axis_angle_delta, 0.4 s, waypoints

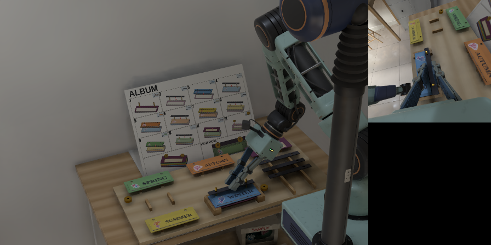R 415 149 76, -1 66 -75, 100 2 0, 15. Base. Camera -927 765 1214, 80 -28 -53, -36 -93 -5

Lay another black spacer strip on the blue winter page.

position: 0.0 0.0 -0.7; rotation: -0.51 -0.62 -0.60 0.1; gripper: 0.0
base: 0.0 0.0 0.0
